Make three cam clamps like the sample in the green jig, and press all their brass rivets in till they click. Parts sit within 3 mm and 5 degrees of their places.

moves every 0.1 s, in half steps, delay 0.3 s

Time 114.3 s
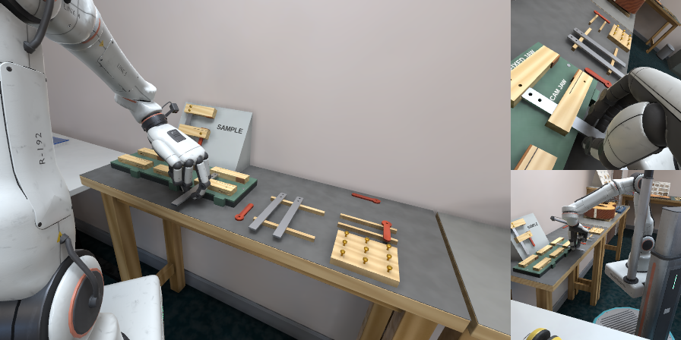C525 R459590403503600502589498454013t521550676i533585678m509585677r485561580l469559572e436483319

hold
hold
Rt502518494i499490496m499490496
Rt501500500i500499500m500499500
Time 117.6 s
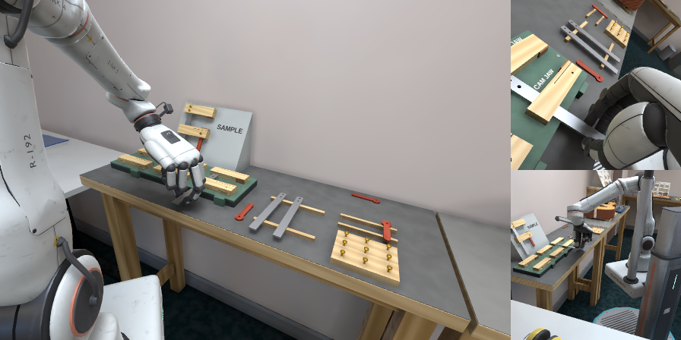C525 R456589397499600499590500456015t521549676i534585677m509585678r486557587l470557578e436482314

R511498520r499501496l500501497
R508498515
R506500509
Rr500502498l500501498
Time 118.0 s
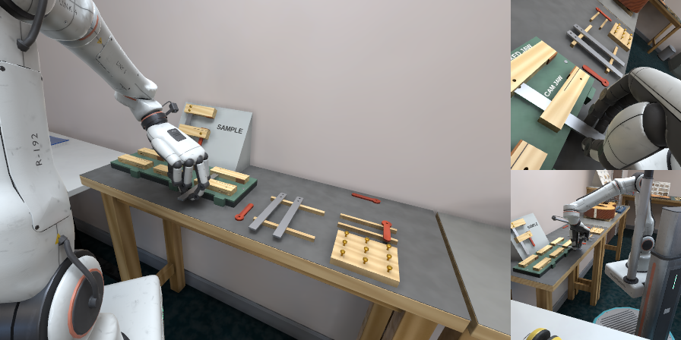C525 R458589401499600499590500456015t521549676i534585677m509585678r486558584l470558575e436483317

hold
hold
Rt501508498i499497499m500496498
Rt500499500i500499500m500499500r500499501l500499501
Ri500501500m500501500
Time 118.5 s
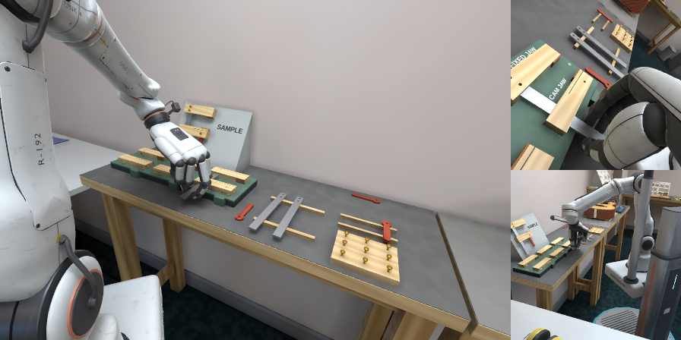C525 R459589403499600499590500456015t521549676i533585677m509585678r486560580l469560572e436483319

Rt500499500i500502500m500502500
Rt500499500i500503500m500503500
Rt500498500i500503500m500503500
Ri500502500
Rm500502500r500499502l501500502
R501494498t501496500i500503500m500504500r500499506l501498505
R500488498t501496500r500499505l501499505
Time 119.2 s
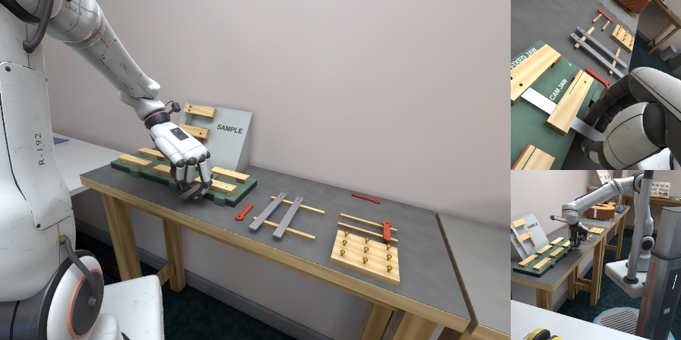C525 R459589403499600499590500456021t520546676i533588677m509588678r486559581l468559573e436483319

R507478494t501496500i500503500r499502506l501497507
R522470490r500499506l501498506
R543466483r500499507l501498504
R565466473i500501501l500500503
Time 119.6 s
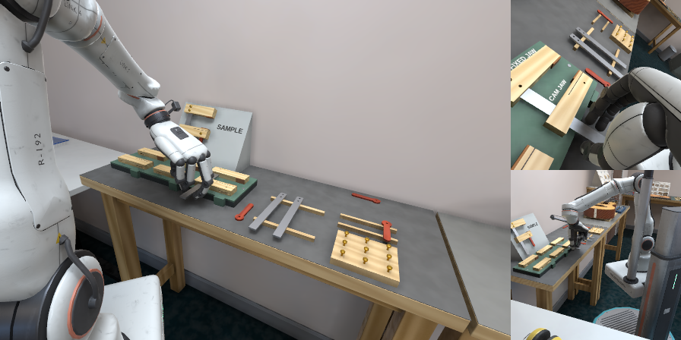C525 R459588403499600499590500456028t521542676i533591677m509592678r486558586l469557577e436483318

R590468463l500500502
R611478457
R626488452
R627496449
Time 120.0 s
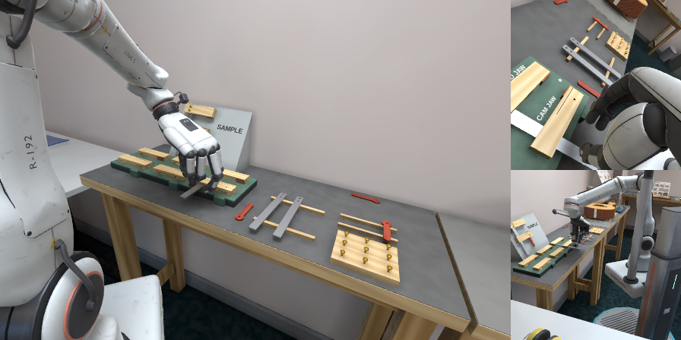C525 R468581399499600500590501456031t521540676i533593678m509593678r486557593l470555583e438482312

R625504450
R624514450
R612520455
R594522464
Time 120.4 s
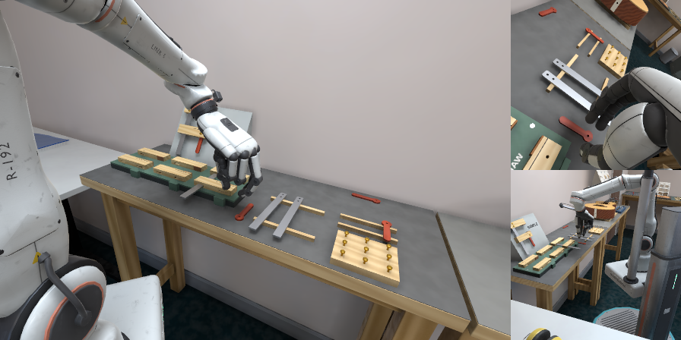C525 R494578390497600500590502456031t521540676i533593678m509593678r486557594l469555585e439481305

R569520472
R543516483
R524510490
hold
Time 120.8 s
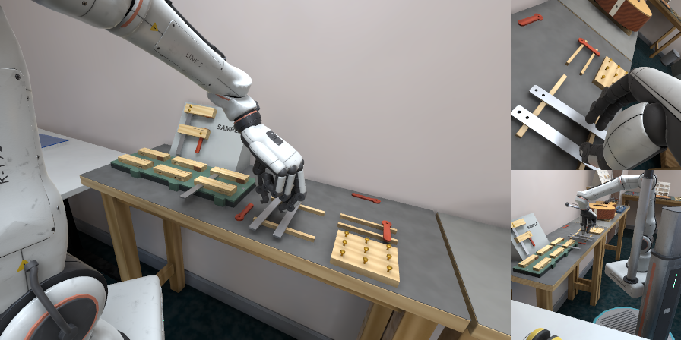C525 R520583380497600500590503456031t521540676i533593678m509593678r486557594l469555585e443481306

hold
hold
R500506498
R500514498501500498500
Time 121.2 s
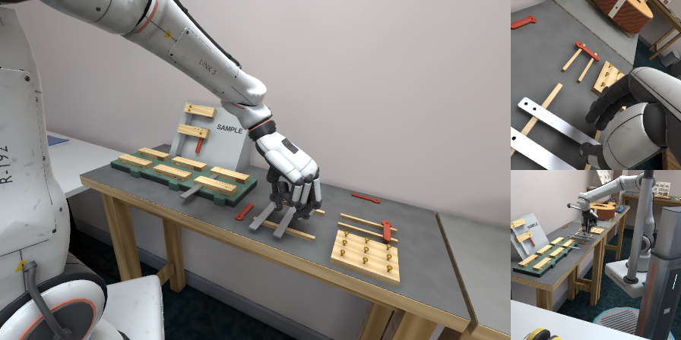C525 R525585378498600500590502456031t521540676i533593678m509593678r486557594l469555585e443481307

R498526499
R498532499
R500528498
R500518498
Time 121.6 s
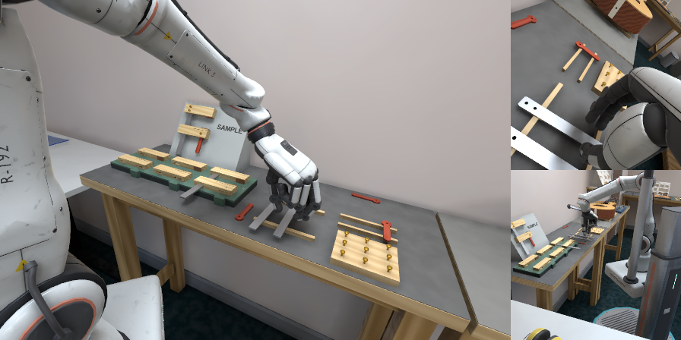C525 R525587378500600500590500456031t521540676i533593678m509593678r486557594l469555585e443481307

R500508498
hold
hold
Rt500501501i500496500m500497500
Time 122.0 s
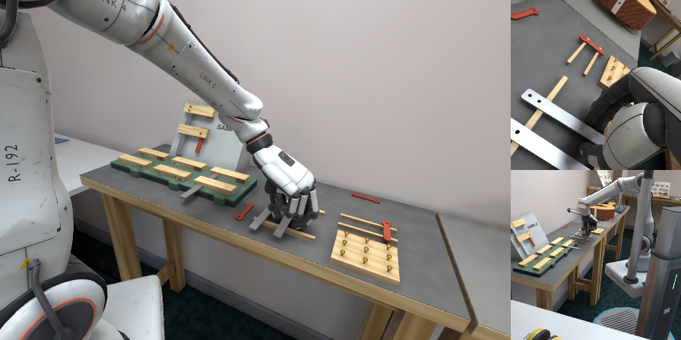C525 R525593378500600500590500456031t521540676i533593678m509593678r486557594l469555585e445481309

Rt500507501i500491500m500492500
Rt500511500i500487500m500488500
Rt500512500i500494500m500495500
Rt500502500i500499500m499494500
Rt501514495i499492497m499494497r500500498l501501498
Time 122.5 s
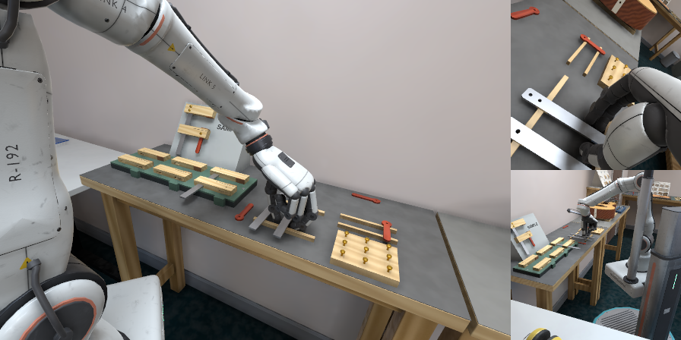C525 R525593379500600500590500456023t521543677i534587678m509588678r486557594l469555585e445481309

Rt503527489i497484494m499487493r500500496l501501496
Rt504534486i497482493m499485492r500500496
Rt504534486i497482493m499485492r500500496l501501496
Rt504538484i497480492m499483491r500500496l501501496
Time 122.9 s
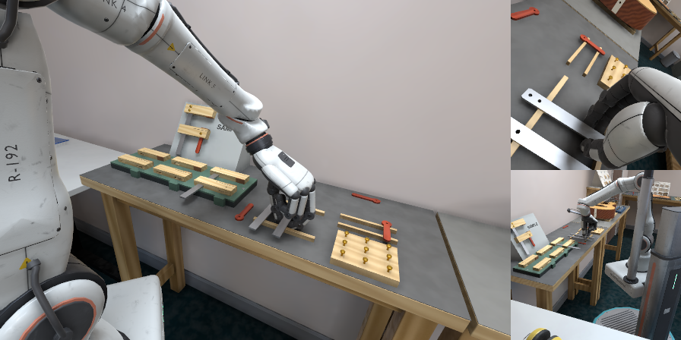C525 R525593379500600500590500456015t521547677i534584678m509584678r486557593l470556584e445481309

Rt504538484i496480492m499482491r500500496
Rr500501496l500501497
Rr500501496l500501497
R500496498t504536485i496481493m498483492r499501496l500501497
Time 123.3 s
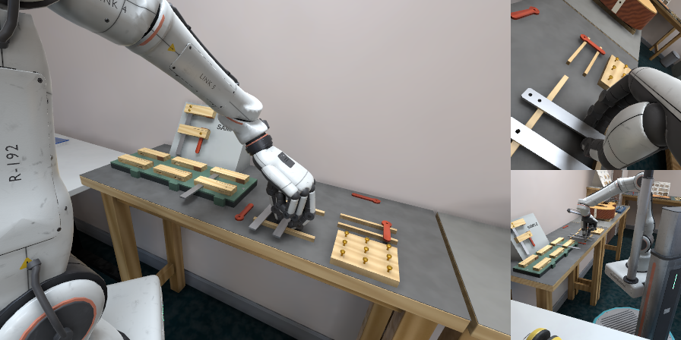C525 R525593378500600500590500456013t522548676i534583678m509583677r486557588l470557579e445481309

R500492498
R498484499t504535486i497482493m498484492r499501497l500501497
R488474501
R472464505t504533487r500502498l500501498
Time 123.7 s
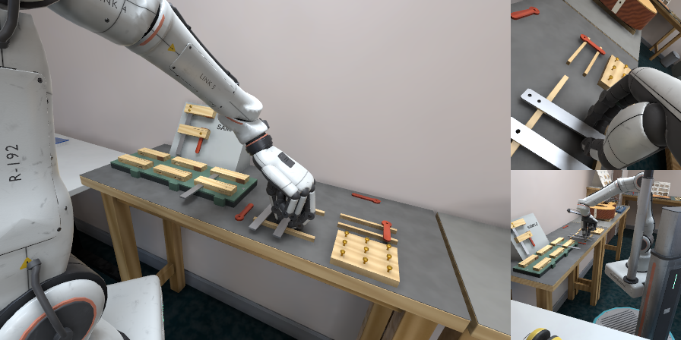C525 R525593378500600500590500456013t521548676i533583678m510583677r486558583l470558575e445481309

R451456508
R429454512
R403460516502500500500m499485493r500502499
R384472521
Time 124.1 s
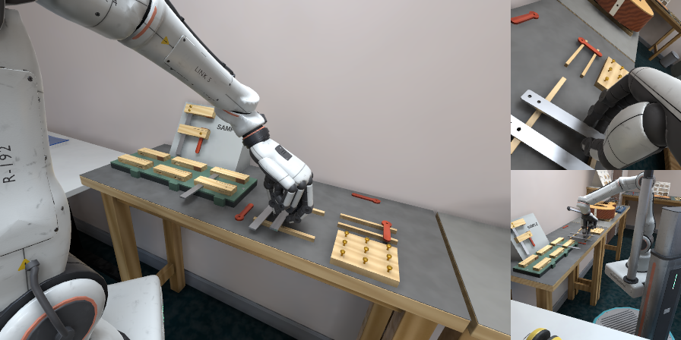C525 R522588379500600500590500456013t521548676i534583678m509583677r486559580l469559572e443481307

R374482524
R372488522500500502500
R366492524
R366496524
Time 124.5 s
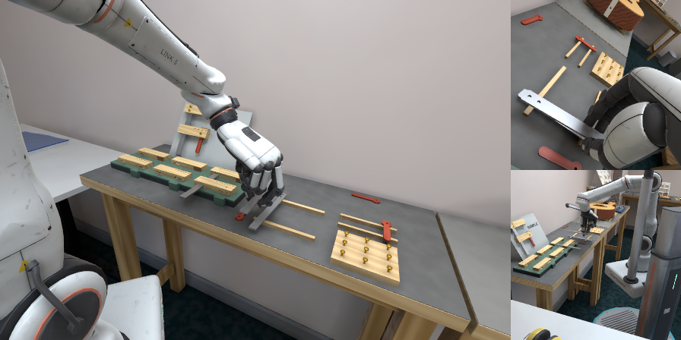C525 R502579383502600501590499455013t522548676i534583678m510583677r486561579l469560572e438480300

R370498525501500504500
R370496525
R368496523
R366494524501500504500
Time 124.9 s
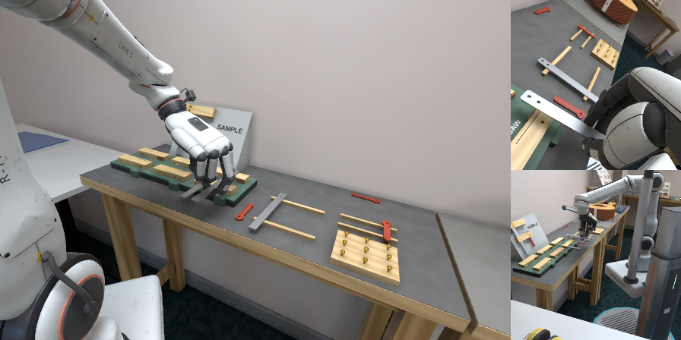C525 R469577389504600502589497455013t522548676i534583678m510583677r486561579l469560572e438480301

R368494525
R370496525501500504500
R386504521
R405514516501500504500
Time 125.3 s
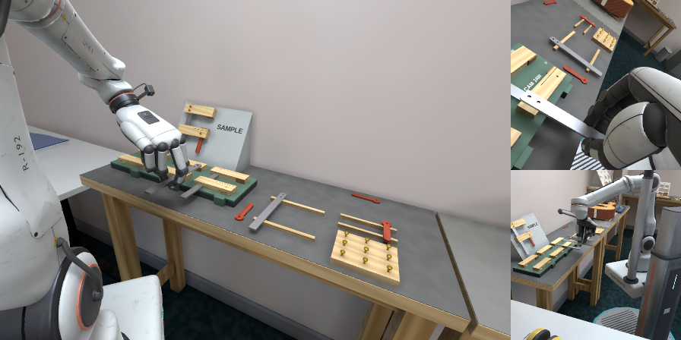C525 R444576394505600502589497455013t522548676i534583678m510583677r486561579l469560572e435481308

R431526511
R452536508
R476540504
R494538501
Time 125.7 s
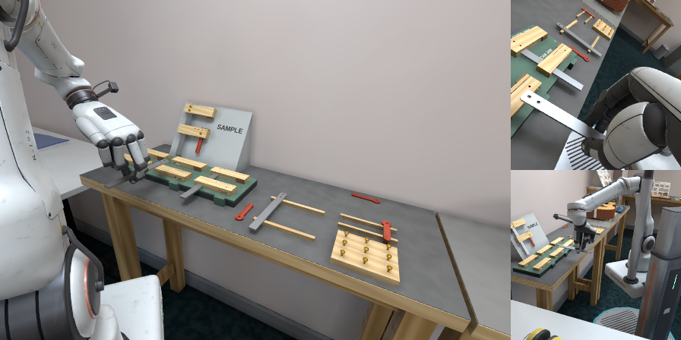C525 R416578399505600502589496454013t521548676i534583678m510583677r486561579l469560572e426484321

R500528500
R502516500
R501506498
hold
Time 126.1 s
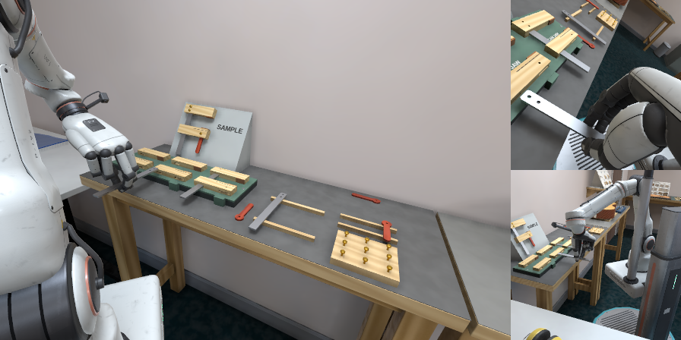C525 R412587400504600502589497454013t522548676i534583678m510583677r486561579l469560572e423486324

hold
hold
hold
R504500499
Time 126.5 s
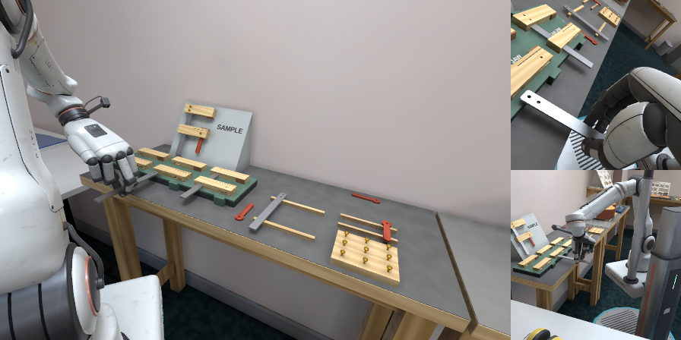C525 R411588400504600502589498455013t522548676i534583678m510583677r486561579l469560572e423486324

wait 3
R502498500
R502498501
R505500503500498500500
R505502505
R505502505
